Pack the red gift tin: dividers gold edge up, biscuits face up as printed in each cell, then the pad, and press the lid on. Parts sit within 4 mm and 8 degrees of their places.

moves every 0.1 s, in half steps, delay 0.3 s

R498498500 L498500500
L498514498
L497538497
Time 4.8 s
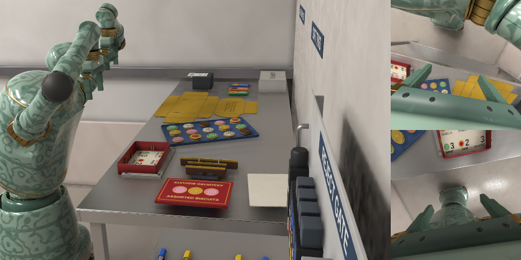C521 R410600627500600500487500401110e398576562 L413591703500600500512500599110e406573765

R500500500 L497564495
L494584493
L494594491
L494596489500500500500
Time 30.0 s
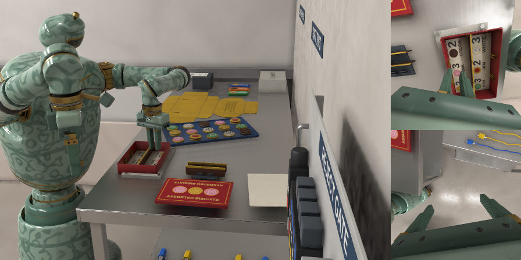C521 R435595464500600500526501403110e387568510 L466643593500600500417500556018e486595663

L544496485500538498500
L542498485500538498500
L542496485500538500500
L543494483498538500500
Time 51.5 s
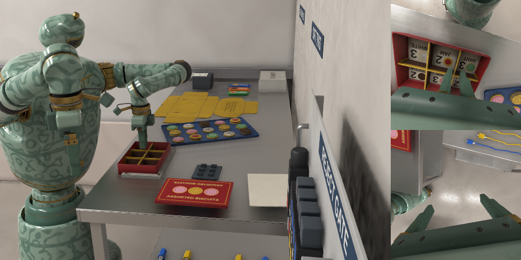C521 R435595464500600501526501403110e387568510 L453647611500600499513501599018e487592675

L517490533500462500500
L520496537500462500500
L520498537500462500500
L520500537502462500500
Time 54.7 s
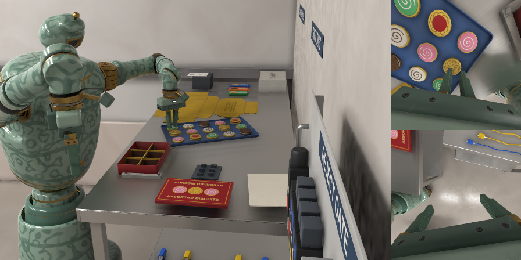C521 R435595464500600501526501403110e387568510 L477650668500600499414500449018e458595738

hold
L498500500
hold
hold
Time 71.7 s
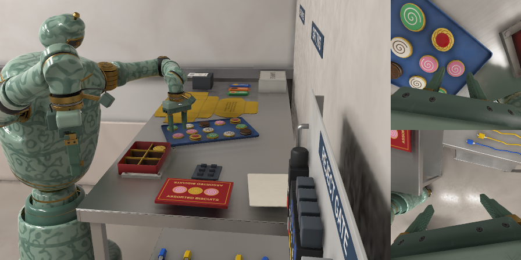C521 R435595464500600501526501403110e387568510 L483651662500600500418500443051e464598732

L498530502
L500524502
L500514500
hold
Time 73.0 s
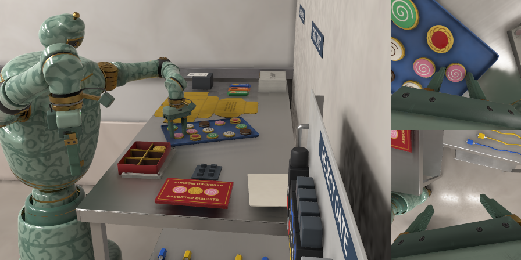C521 R435595464500600501526501403110e387568510 L483658662500600500418500443049e464599732

hold
L500486500
L500462500
L496440489
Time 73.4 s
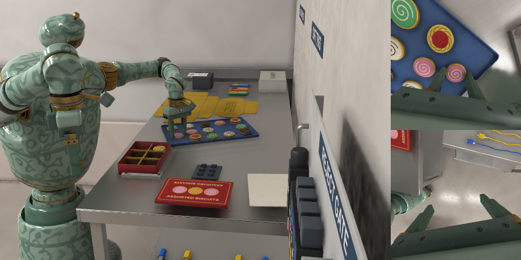C521 R435595464500600500526501403110e387568510 L483658662500600500418500443046e464599732

L487428470500502500500
L482438443
L475464421
L472486408e560500409
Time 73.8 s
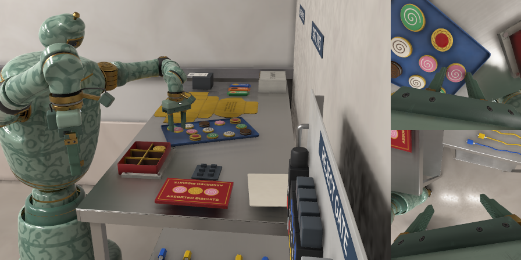C521 R435595464500600500526500403110e387568510 L482648660500600500418500443046e465598731

L471496404
L469500404
L469502404
L471502404
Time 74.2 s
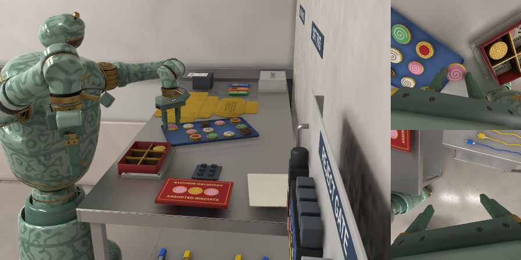C521 R435595464500600500526500403110e387568510 L478642645500600500418500443046e476597717

L471500402
L471502404
L472508406500500498500
L474512418
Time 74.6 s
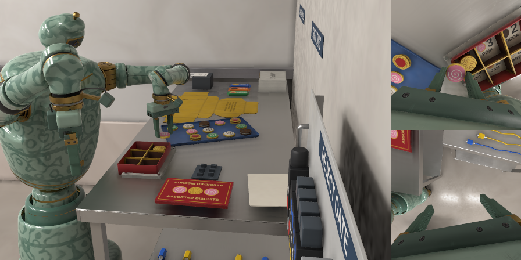C521 R435595464500600500526500403110e387568510 L471642622500600500418500443046e485599695

L480508437
L490506461
L497506484
L498506498
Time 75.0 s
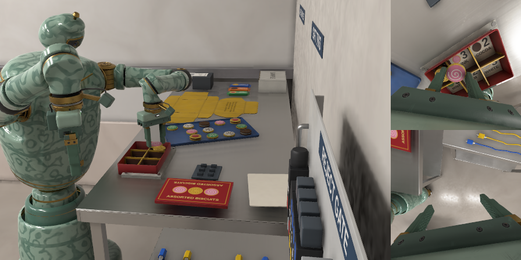C521 R435595464500600500526501403110e387568510 L464644603500600501418501443046e487599673

hold
hold
hold
L500514502
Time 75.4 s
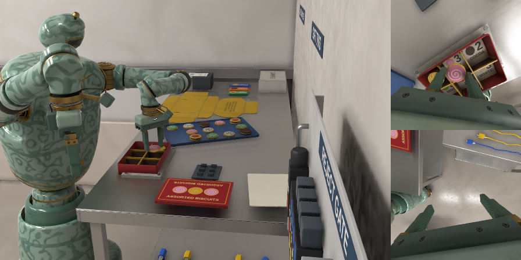C521 R435595464500600500526501403110e387568510 L464645599500600500418500443046e486600667

L500532502
L500542502
L500542500
L500534500
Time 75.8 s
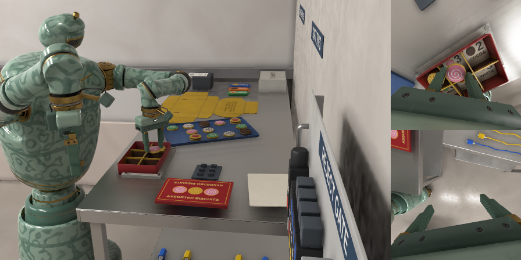C521 R435595464500600501526501403110e387568510 L464647600500600500418500443046e486601668

L498526502
L500512500
L498504500
hold
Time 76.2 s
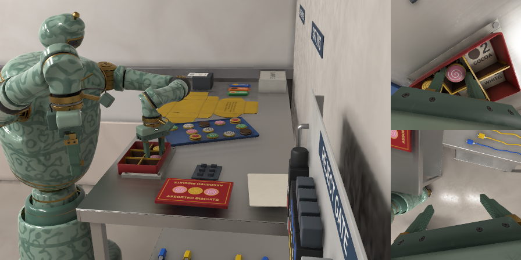C521 R435595464500600501526501403110e387568510 L464656600500600500418500443046e486606669

hold
L498498502500498502505
hold
L500500500500500500500
hold
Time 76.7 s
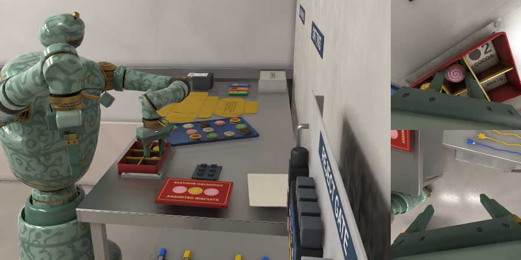C521 R435595464500600501526501403110e387568510 L464657600501600500418500443046e485607669

L500494500
L500464500
L501436506
L511434534
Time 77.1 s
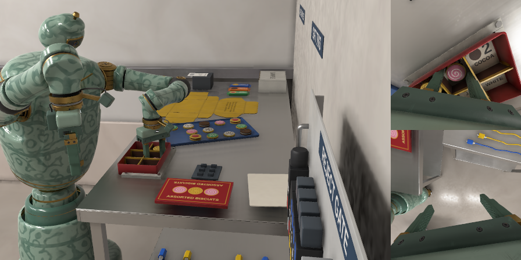C521 R435595464500600501526501403110e387568510 L464657600500600500418500443051e485607669

L526452566e506476568
L537474588
L541492596
L541498598500500500500
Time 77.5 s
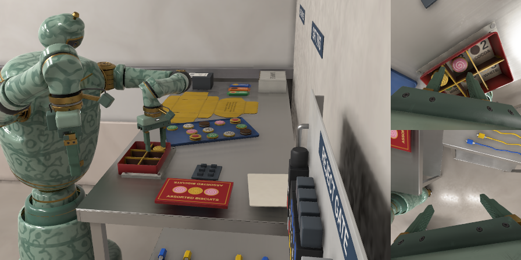C521 R435595464500600501526501403110e387568510 L466645604500600500418500443051e486601671

L541500598
L541502598
L541502596
L541500596
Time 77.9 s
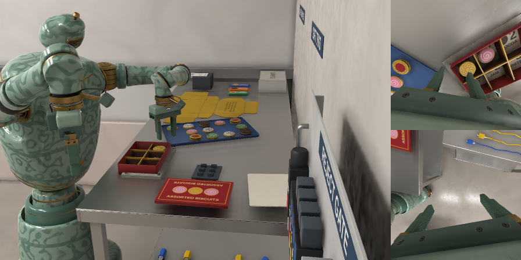C521 R435595464500600501526501403110e387568510 L475643624500600499418500443051e485599693

L541500596
L543502595500500500500
L542504593
L540516592
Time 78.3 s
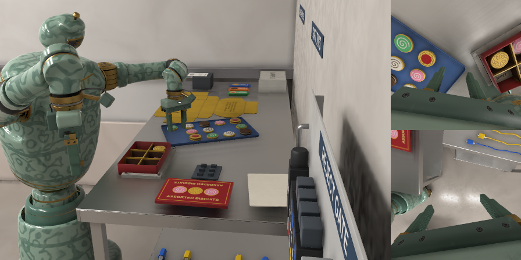C521 R435595464500600501526501403110e387568510 L484644645500600500418500443051e478597714

L536528584500500500500
L528530566
L519524543
L509516521
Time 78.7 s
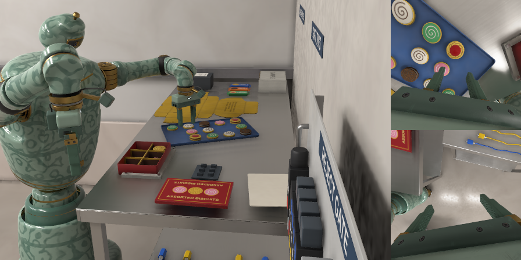C521 R435595464500600501526501403110e387568510 L493646665500600500418500443051e466596730

L501508506
hold
L500500500
hold
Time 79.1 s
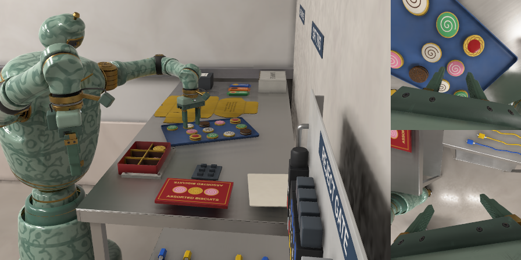C521 R435595464500600501526501403110e387568510 L497651673500600500418500443051e460596736

hold
L498514500500500500503
L498528500
L498532502
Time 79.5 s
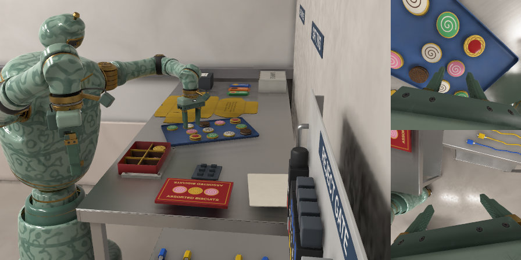C521 R435595464500600500526501403110e387568510 L497651673500600500418500443051e461596736

L498526502
L498514500
hold
hold
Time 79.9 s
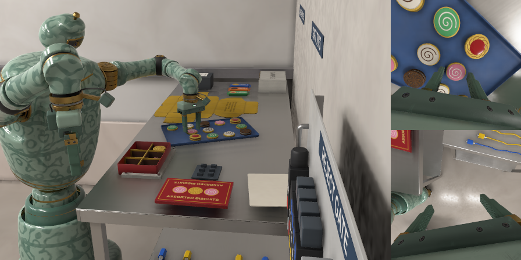C521 R435595464500600501526501403110e387568510 L497657673500600500418500443054e461597736

hold
L500498500500500500497
hold
L498500500500500500497
hold
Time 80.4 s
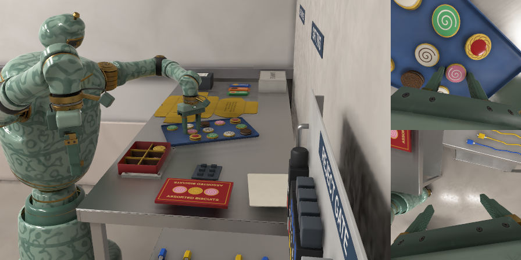C521 R435595464500600500526501403110e387568510 L497658673500600500418500443054e461598736

L498500502500500500497
hold
L500498500
hold
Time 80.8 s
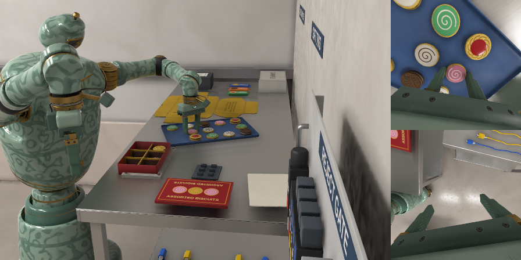C521 R435595464500600501526501403110e387568510 L497658673500600500418500443047e461598736

L500486500
L498462500
L494438489
L483426467
L473438440
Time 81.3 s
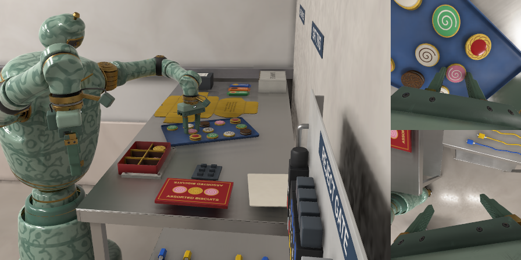C521 R435595464500600501526501403110e387568510 L497657673500600500418500443046e461597736

L463466420
L458488409
L455498403e556502427
L455500403500500500500
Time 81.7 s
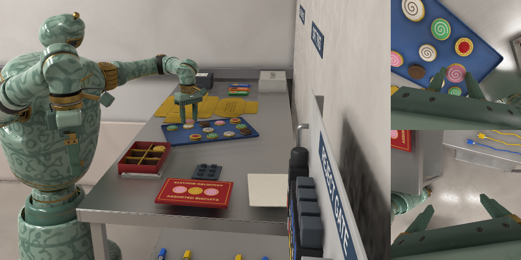C521 R435595464500600500526500403110e387568510 L494644666500600500418500443046e464596732

L455500403
L457500403500500500500
L457500403
L455500405
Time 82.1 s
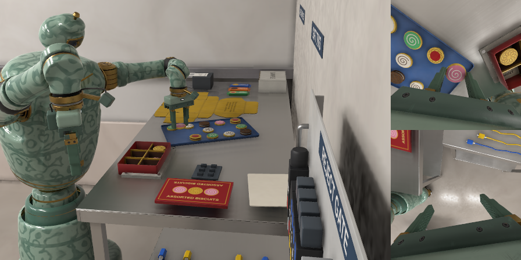C521 R435595464500600500526500403110e387568510 L485643646500600500418500443046e476597717

L455500405
L457502403
L457508405
L462510416
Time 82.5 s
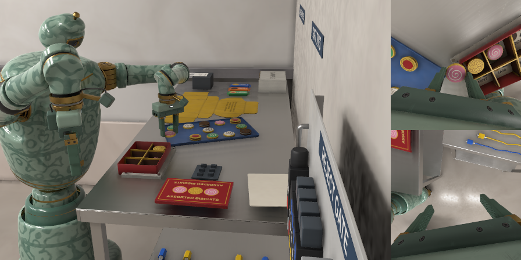C521 R435595464500600500526500403110e387568510 L475643625500600500418500443046e485599696

L472508436
L484506463
L493506485
L497506497
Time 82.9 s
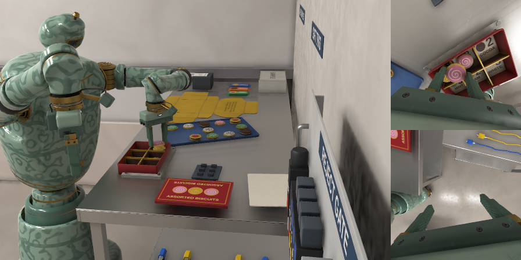C521 R435595464500600500526500403110e387568510 L466644605500600500418500443046e487600673

hold
hold
hold
L500520502
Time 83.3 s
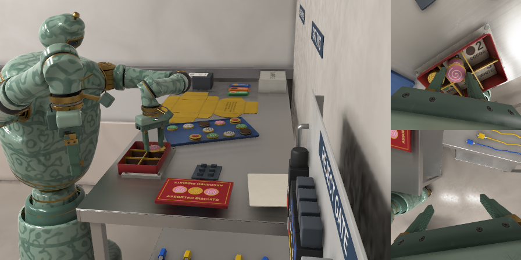C521 R435595464500600500526501403110e387568510 L464646600500600500418500443046e486601668

L500542500
L500546500
L500534500
L498520502
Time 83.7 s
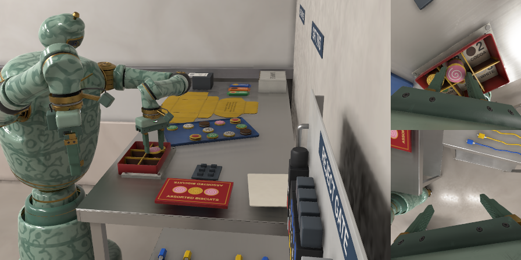C521 R435595464500600501526501403110e387568510 L464649600500600500418499443046e486602668

hold
hold
hold
L500498500500500500504
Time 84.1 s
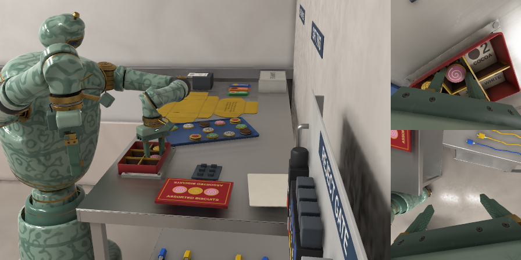C521 R435595464500600501526501403110e387568510 L464655600500600499418499443046e486607669

hold
hold
hold
L498484500e499498496
L498456500
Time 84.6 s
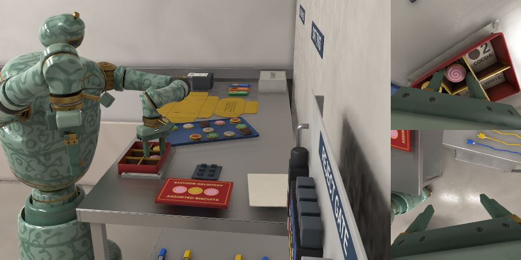C521 R435595464500600501526501403110e387568510 L464655600500600499418499443050e486607669

L510442518
L529446549
L544466574
L553484587
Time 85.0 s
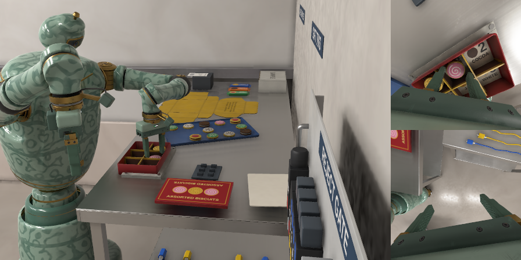C521 R435595464500600501526501403110e387568510 L464650600500600499418499443050e486605669

L556494590
L558498592
L558500590
L558500592
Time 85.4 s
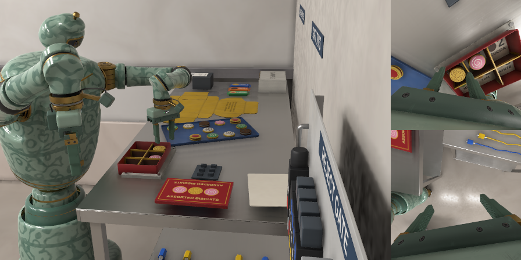C521 R435595464500600501526501403110e387568510 L474644615500600499418499443050e486599684

L556500590
L556500592
L558500590
L558500590
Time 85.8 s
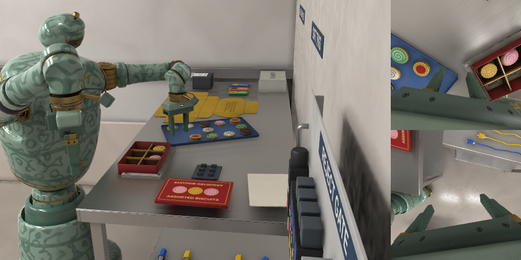C521 R435595464500600501526501403110e387568510 L487644635500600499418499443050e482597705

L558498590
L558498590500500498500
L558500590
L558500590500500500500
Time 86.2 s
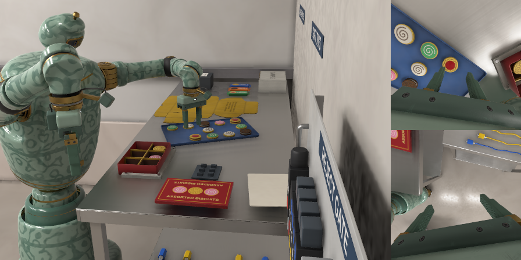C521 R435595464500600501526501403110e387568510 L500644654500600500418500443050e474596720

L558500590
L558500590
L558508590
L557522586500500498500
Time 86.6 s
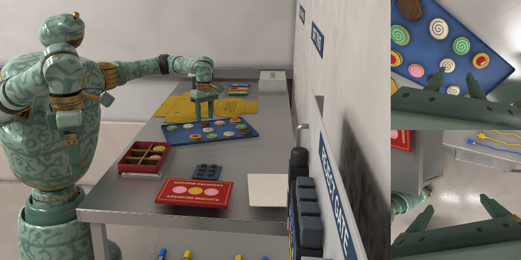C521 R435595464500600501526501403110e387568510 L512644674500600499418499443050e467595729

L548530574
L534526554
L521520530
L511512512
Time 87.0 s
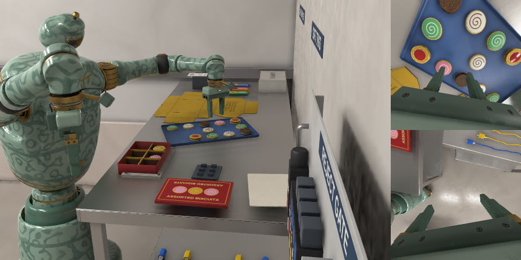C521 R435595464500600501526501403110e387568510 L524647693499600499418499443050e464595733

L502506502
hold
hold
hold
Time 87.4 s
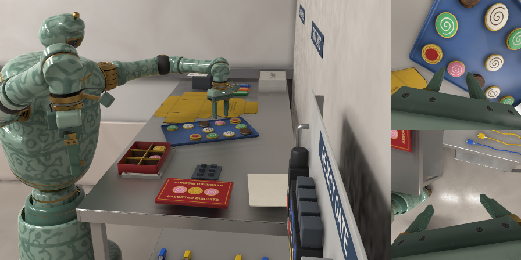C521 R435595464500600501526501403110e387568510 L529651698500600499418499443050e464596732

L496514501500500500504
L492530502
L494534501
L496528501
L498516500
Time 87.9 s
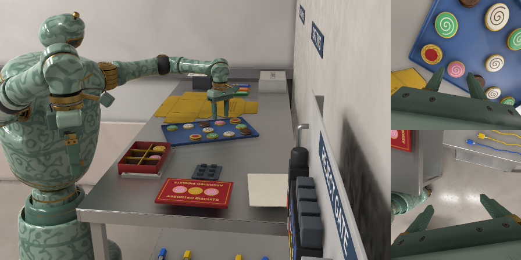C521 R435595464500600501526501403110e387568510 L528652698500600500418500443054e464596733

hold
hold
hold
L500498500500500500497
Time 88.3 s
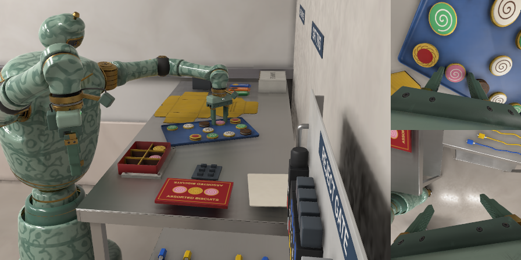C521 R435595464500600501526501403110e387568510 L527658699500600500418500443054e463598733

hold
hold
L498498500500500500497
hold
L500498500500500498497
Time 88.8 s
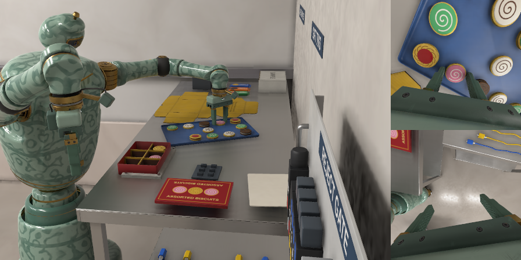C521 R435595464500600500526501403110e387568510 L527658699500600500418499443051e464598733

L500500500
L498500500500500500497
hold
hold
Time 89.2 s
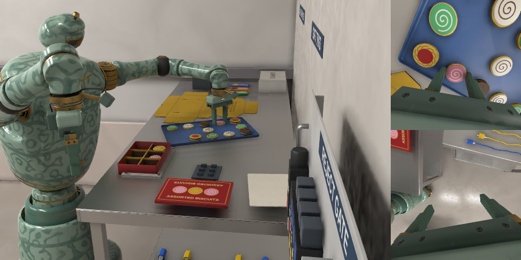C521 R435595464500600501526501403110e387568510 L528658699500600500418500443047e463598733

L500486500
L500462500
L492438490
L475426469
L460438445
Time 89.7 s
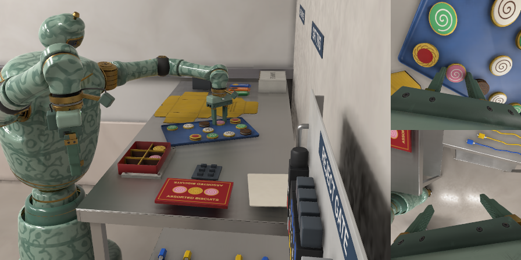C521 R435595464500600500526501403110e387568510 L527658699500600500418500443046e463597733

L449464423
L442488412
L439498407500500502500
L437500407
